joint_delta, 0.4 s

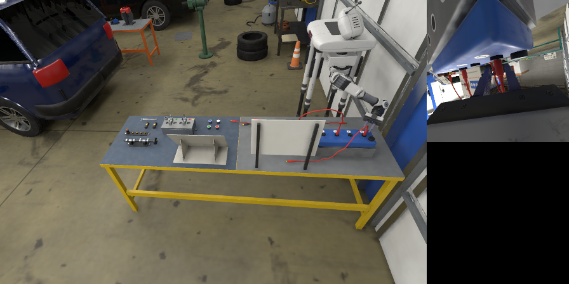R joints 20 115 -112 124 -124 106 -42, 731 111 179, 73 -53 -44, 58 81 -1, 30. Torso joints 639. Base. Camera 2075 -694 1356, -70 -16 -69, -13 99 -10

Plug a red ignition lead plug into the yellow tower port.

R572524581584608540539513
